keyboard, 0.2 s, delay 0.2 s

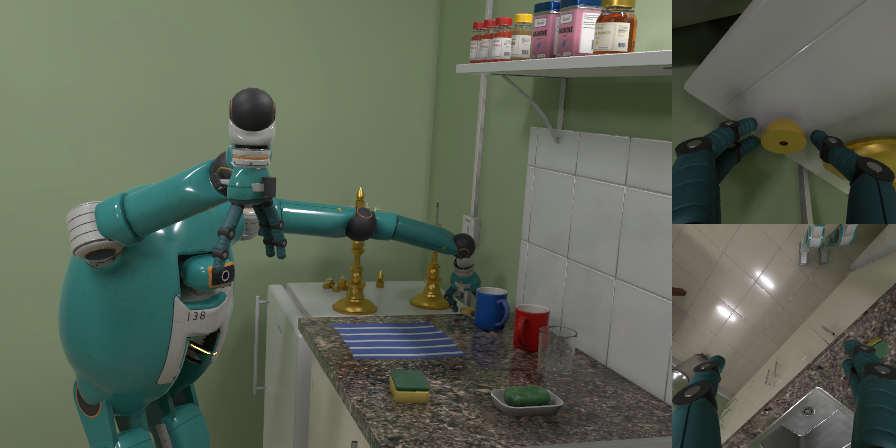R -130 265 1228, 0 100 0, 53 0 85, 126, tips 0 -75 146, 12 74 147, -12 74 147. L 415 609 2199, 20 89 41, -90 0 43, 58, tips 0 38 146, 12 -37 147, -12 -37 147. Base. Camera 633, 1 17 99, 100 -4 0

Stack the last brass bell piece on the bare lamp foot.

L> x13 thumb 0 -2 0 index 0 2 0 middle 0 2 0
